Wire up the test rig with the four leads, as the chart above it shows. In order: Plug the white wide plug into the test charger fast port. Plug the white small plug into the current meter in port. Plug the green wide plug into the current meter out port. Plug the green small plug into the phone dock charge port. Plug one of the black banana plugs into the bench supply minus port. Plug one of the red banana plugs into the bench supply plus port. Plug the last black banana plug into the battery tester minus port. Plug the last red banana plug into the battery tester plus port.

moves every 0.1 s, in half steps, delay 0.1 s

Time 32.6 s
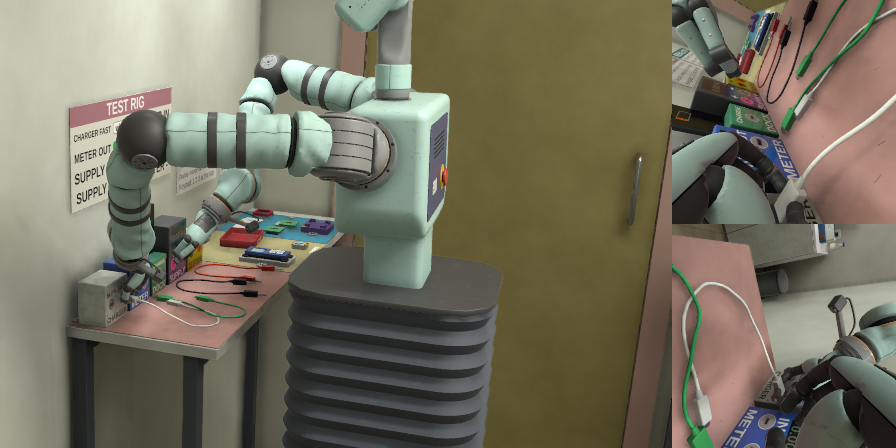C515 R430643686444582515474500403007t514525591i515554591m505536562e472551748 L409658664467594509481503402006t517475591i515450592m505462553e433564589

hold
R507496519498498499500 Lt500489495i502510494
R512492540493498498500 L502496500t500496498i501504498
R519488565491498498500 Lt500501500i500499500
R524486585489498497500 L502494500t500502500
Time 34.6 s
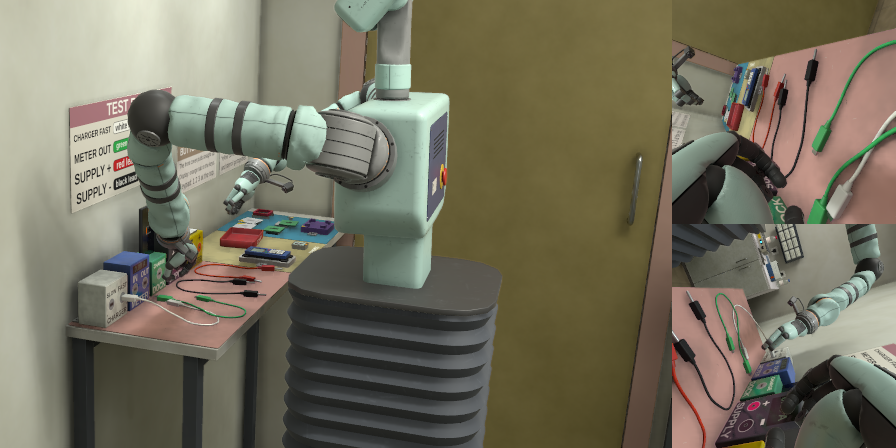C515 R448634750452586482482471406007t514525591i515554591m505536562e533565788 L428653685466593516456500410011t514477591i515444592m505464562e433559607

hold
hold
R501498496
hold
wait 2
L501510496
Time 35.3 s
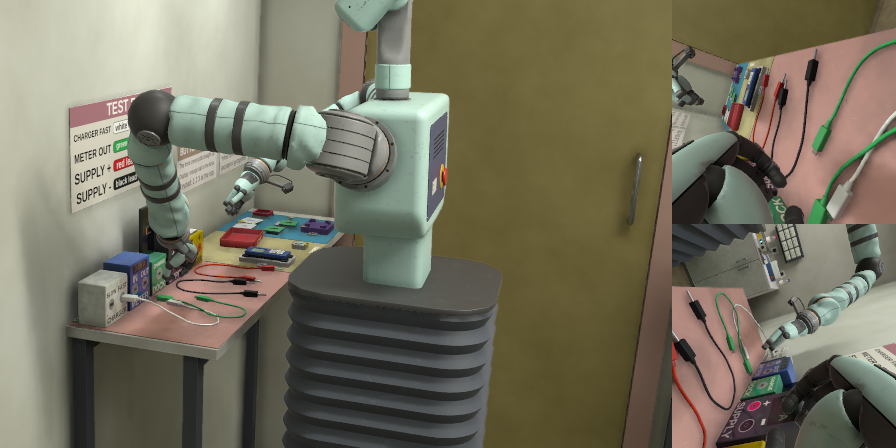C515 R448635750452586482482471406007t514525591i515554591m505536562e533566788 L428653685466593516456500410011t514477591i515444592m505464562e433559607

L500524494502498500500
L498530492
L498532492500496500500
L500530494
L503524495
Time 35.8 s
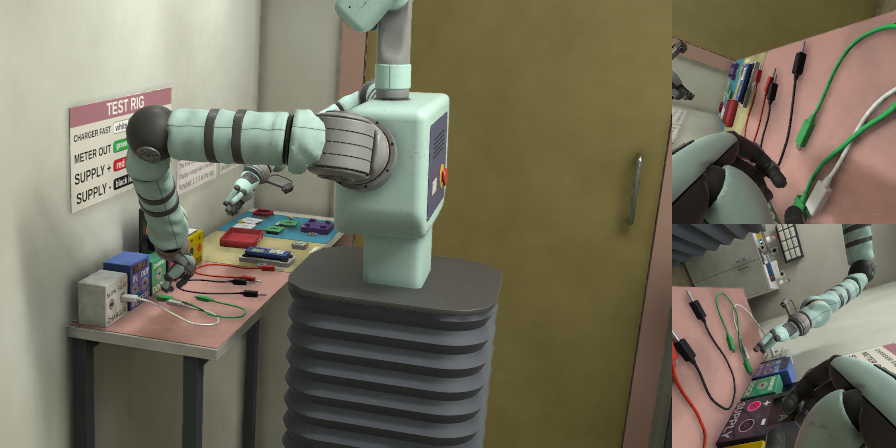C515 R448635750452586482482471406007t514525591i515554591m505536562e533566788 L427661684466593516458500409011t514477591i515444592m505464562e433567606

L501518496
L501516498
L501512498
L501508498
L501502498
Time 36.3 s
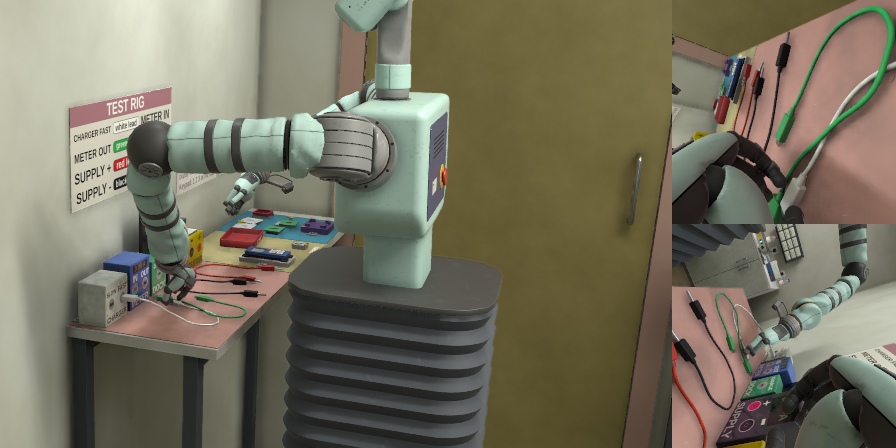C515 R448635750452586482482471406007t514525591i515554591m505536562e533566788 L427666684466593516458500409011t514477591i515444592m505464562e433572606

L501498496
L500498494
L500498492
L498500490
L498500490
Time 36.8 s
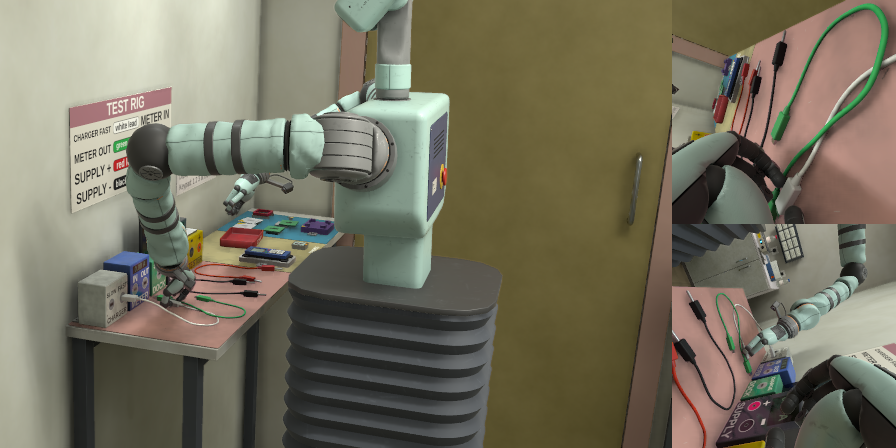C515 R448635750452586482482471406007t514525591i515554591m505536562e533566788 L427667683466593516458500409011t514477591i515444592m505464562e433572605

L500500492
L500502494i500501500
hold
L501500498
hold
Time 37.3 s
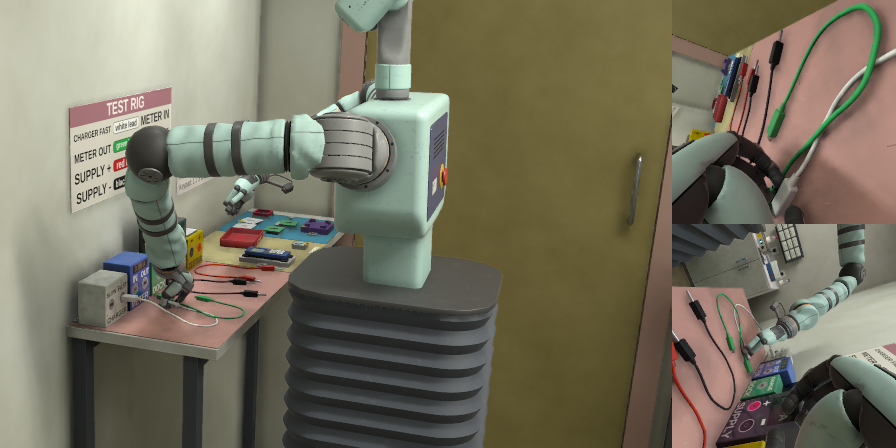C515 R448635750452586482482471406007t514525591i515554591m505536562e533566788 L427667682466593516458500409010t514477591i515444592m505464562e433573604

hold
Li500501500
Lt500498500i500503500
Lt500495500i500505500
hold
L499498496i500505500
Li500505500
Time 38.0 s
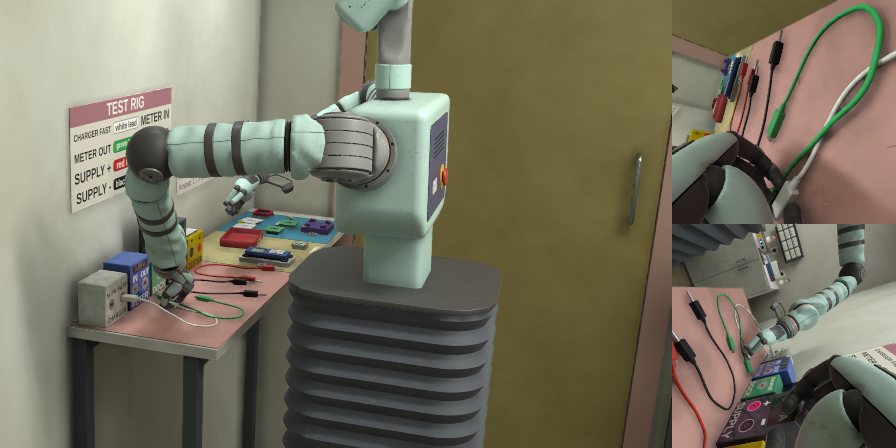C515 R448635750452586482482471406007t514525591i515554591m505536562e533566788 L427667682466593516458500409005t514473591i515447592m505464562e433573604

Li500505500
R501496496 L501498498t500501499i500503499
R498496486 Lt501494496i502508496m500500498
R496496474 Lt502487493i503513492m500500497
R493496465500498500500 Lt501488494i502512493
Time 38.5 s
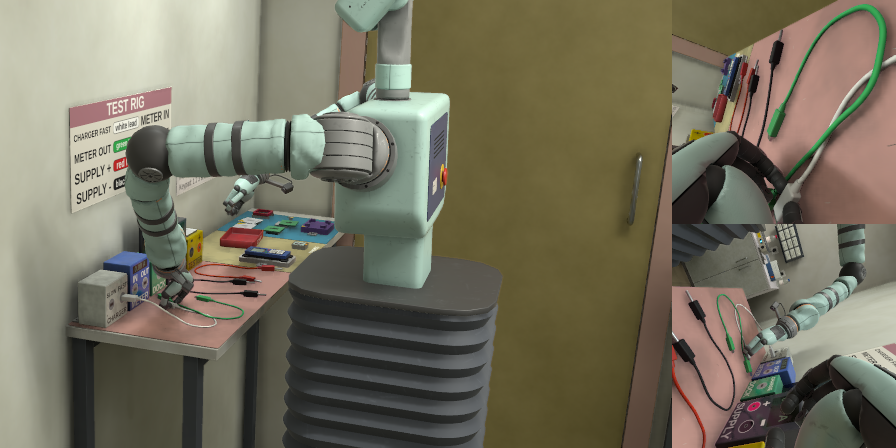C515 R447635748452586482482471406007t514525591i515554591m505536562e532566788 L426667682466593516458500409003t515473590i515451591m505464561e433573604

R491496455 Lt501490496i502510495m500500497
R488496443 Lt500494498i500507497m500500497
R486496436 L503498495t501493497i497507497
R485496434 L500486494t501491496i499509495m500500497
R486496436 L499468488500498500500t501493497i501507496
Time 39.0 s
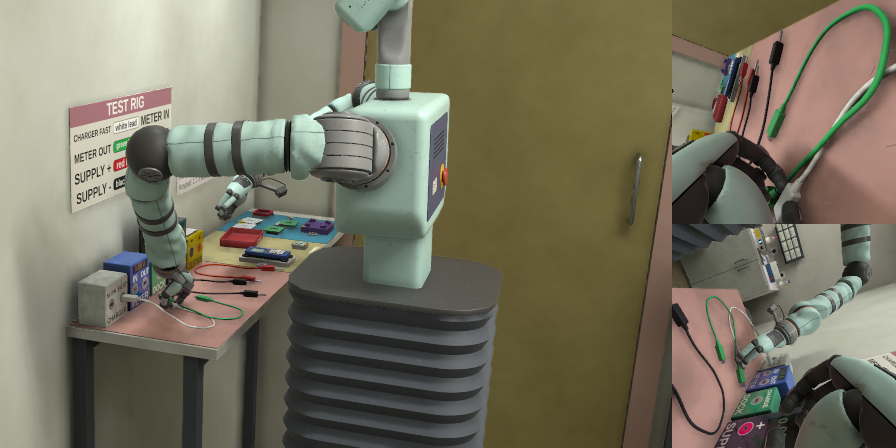C515 R444634734452586482483471406007t514525591i515554591m505536562e525568787 L427667681466593516458500409002t514473590i515451592m505464557e433572604

R487496441 L496450476502492501500m500500497
R490496451 L490440469502484501500
R494496460 L478452471502480501500i502508496m500499498
R496496470 L469474475502482501500t501491496i502509495
R498496484 L470500487500490500500t501493497i501507496
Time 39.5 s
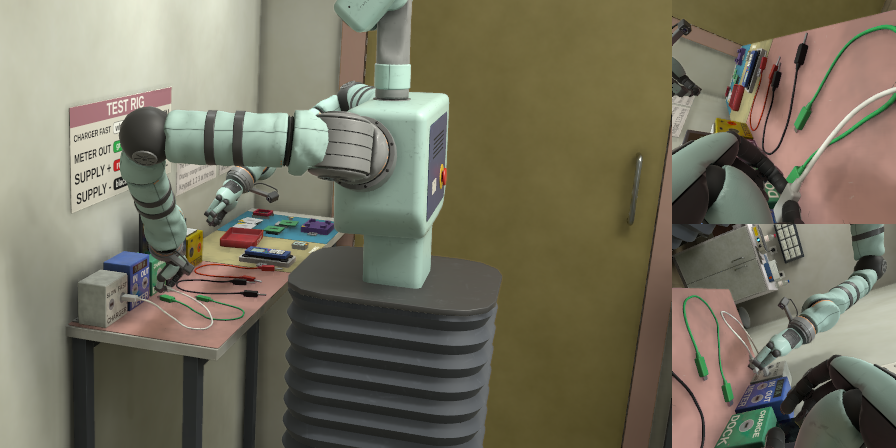C515 R440634721452586482483471406007t514525591i515554591m505536562e517568785 L423655675463592513469501405003t514472590i516451592m505463553e432564595

L477516500500496500500
L488514503m500499500
hold
hold
hold
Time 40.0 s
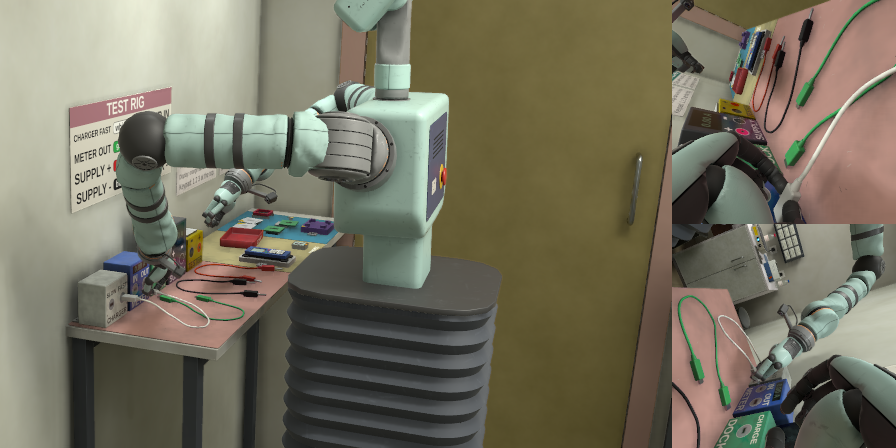C515 R440634720452586482483471406007t514525591i515554591m505536562e517568785 L418658675463592512472501404003t515473590i515451592m505462553e432566595

hold
hold
hold
hold
L498498499501498498500
L496498499
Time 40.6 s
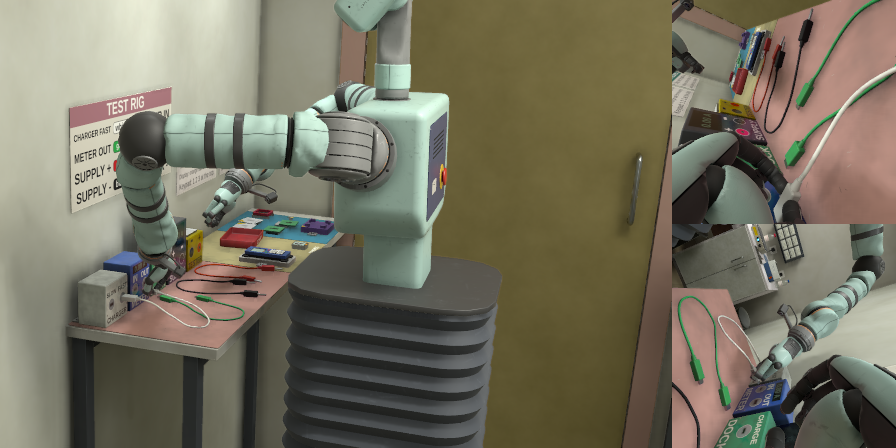C515 R440634720452586482483471406007t514525591i515554591m505536562e517568785 L418658675464592512473502404003t515473590i515451592m505462553e432566595

L494496501503498495500
L492496502504496493500
L494498500505496495500
L496498499503498497500
L496498499
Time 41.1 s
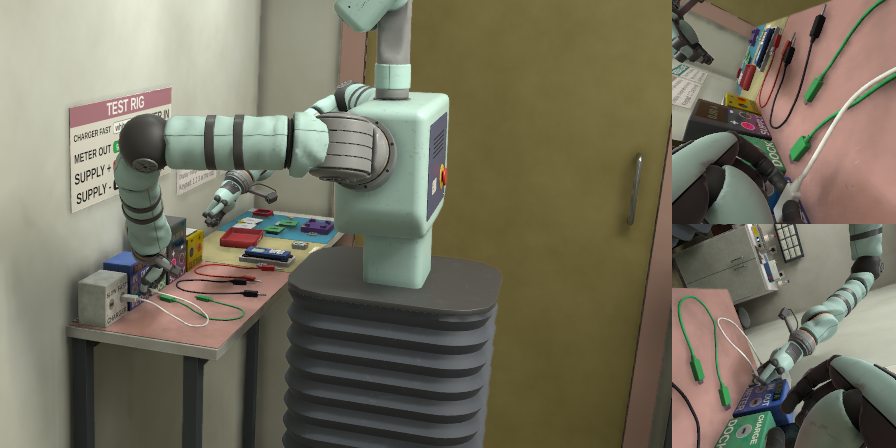C515 R440634720452586482483471406007t514525591i515554591m505536562e517568785 L416658675468594514476506403003t515473590i515451592m505462553e432567595

L496498501
L498496500
L498496499
L498498499
L498498499
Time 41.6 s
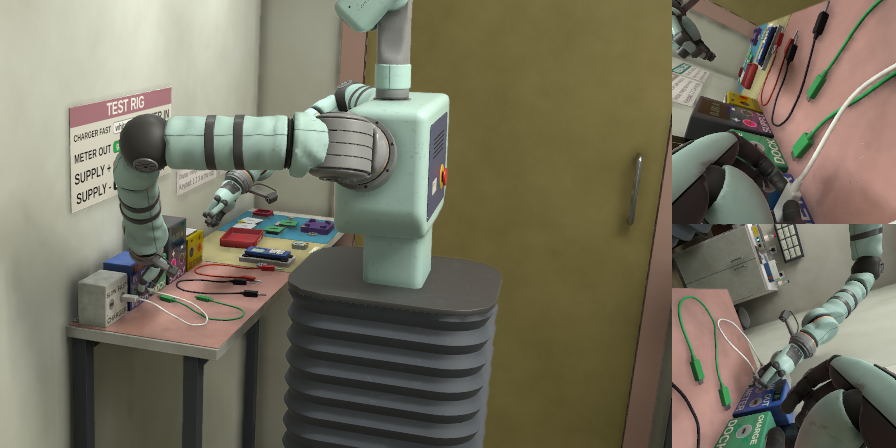C515 R440634720452586482483471406007t514525591i515554591m505536562e517568785 L415658676468594514476506403003t515473590i515451592m505462553e432567596

L496498499
Li502508496
Lt500491496i502509495
L497496497500498500500t500489495i502510494
Lt500488494i502511493
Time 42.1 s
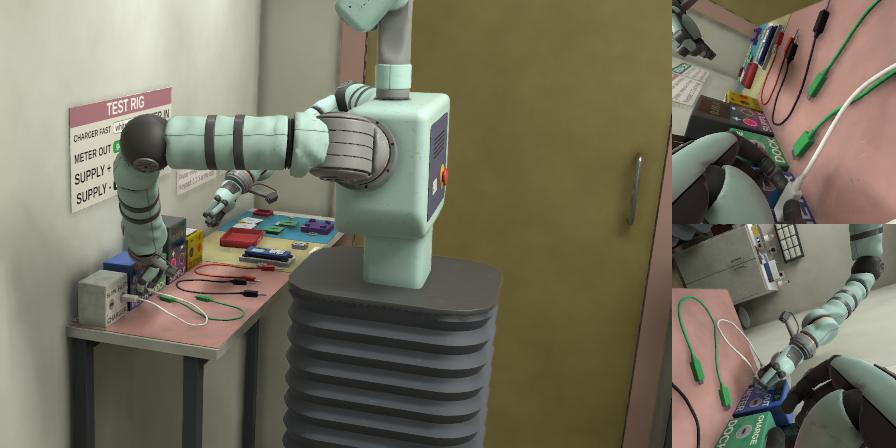C515 R440634720452586482483471406007t514525591i515554591m505536562e517568785 L414658676468594514476506403003t515473590i516451592m505462553e432567596

L498498499t500487494i502513493
Lt501485493i503514492
hold
hold
Li503514491
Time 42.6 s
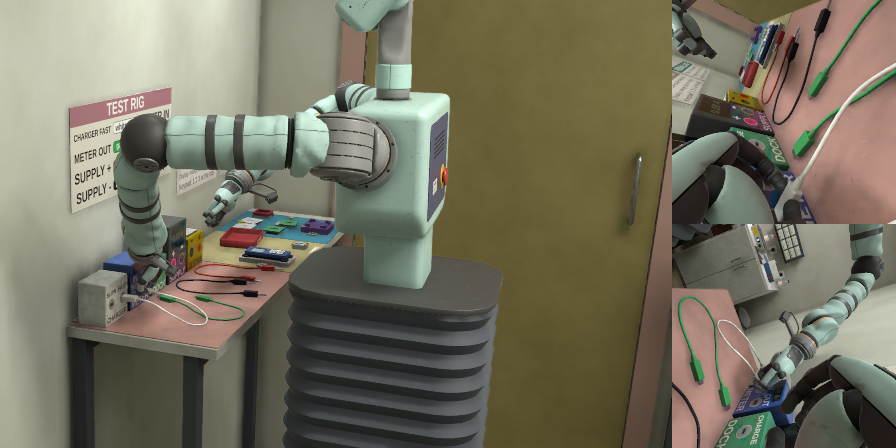C515 R440634720452586482483471406007t514525591i515554591m505536562e517568785 L414658676468594514476506403003t515472591i515451592m505462553e432567597

hold
hold
R496502484503502503500 L500498498500502498500
R493506471508504506500 L498496499500504498500
R487512458510504508500 L497496497500504498500
R482516445513506511500
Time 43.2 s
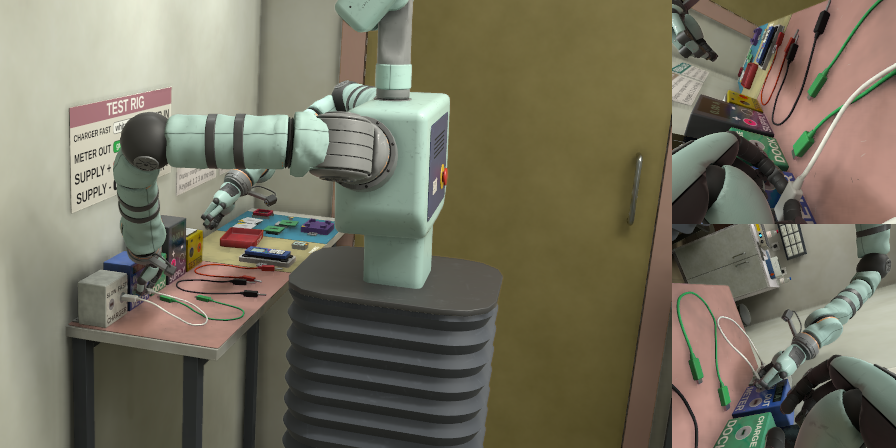C515 R439636717449585486482473405007t514525591i515554591m505536562e511567783 L414658676469594514475506403003t516472591i515451592m505462553e432566597

R477520427516508514500 L498498499501502498500
R474524416519508518500
R471528410521508519500 L498498499500500500500
R470530407524508521500
R469532405526508520500e399520394
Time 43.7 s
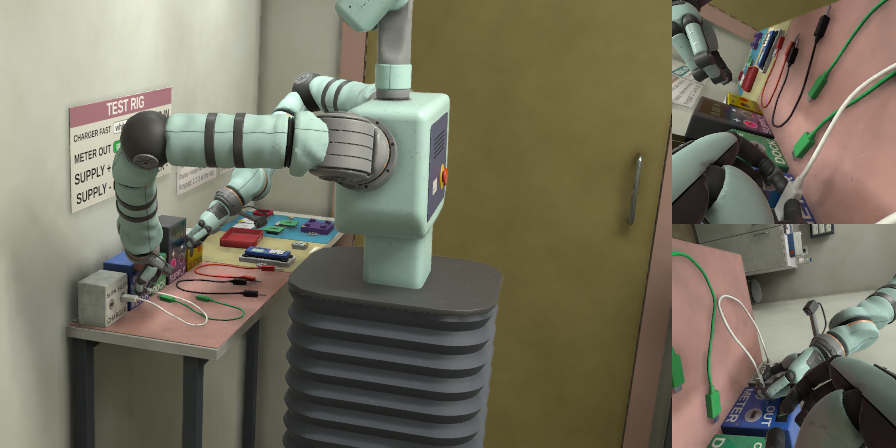C515 R431643696436577503478486403007t514525591i515554591m505536562e483564765 L414658676470594515474507404003t516472591i515451592m505462553e432566598

R470532407524508521500e414532390
R470532417519506516500e438540402
R472534433513504511500e459544422
R474536455508502506500e475538442 Lt500486492
R478534477503500503500
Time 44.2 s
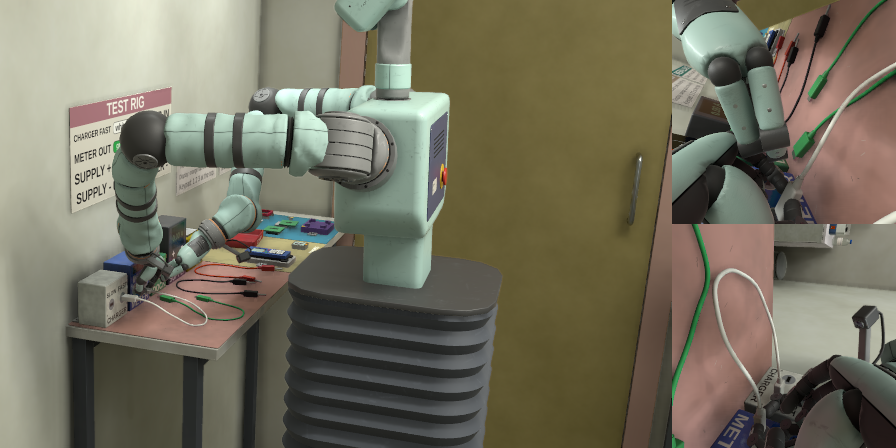C515 R422653675426565519474500403007t514525591i515554591m505536562e468573741 L414658676470594515474507404003t516472591i515451592m505462553e432566598

R482526492
R488516501
R495506503
hold
hold
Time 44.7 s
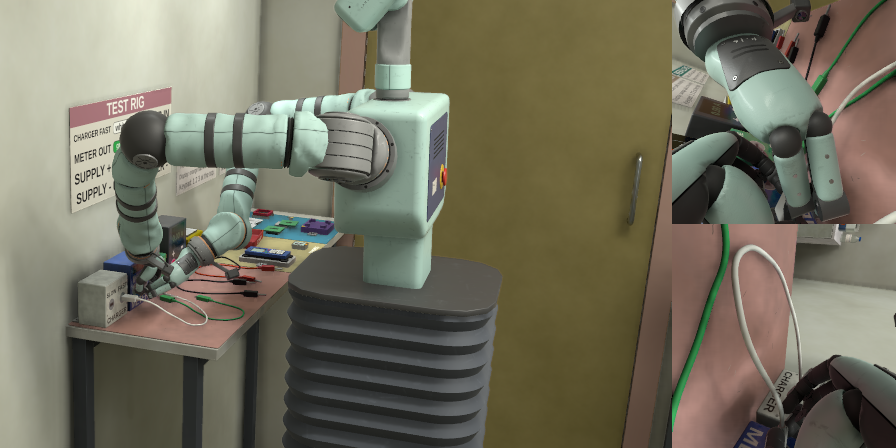C515 R418658674426564520475500403007t514525591i515554591m505536562e468577740 L414658676470594515474507404003t516472591i515451592m505462553e432566598

hold
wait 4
R500496502t500505500i500495500
hold
hold
Rt501502499i501498499
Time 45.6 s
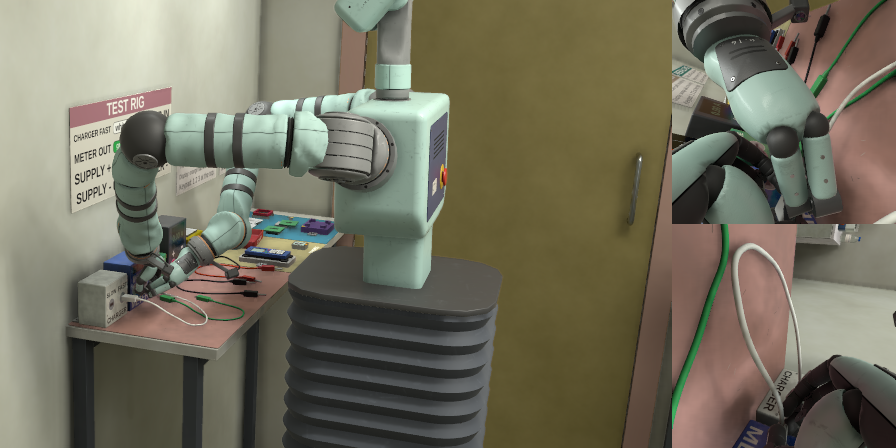C515 R418658674426564520475500403001t514529591i515549592m505536562e468577740 L414658676470594515474507404003t516472591i515451592m505462553e432566598

Rt500499500i500499500 Lt499486492
Rt500499499i500498499
Rt501505497i501493497m500500498
Rt500501500i500499500m499500500
Rt501505498i501496498m500500499
Rt499500502i499503502m500500501
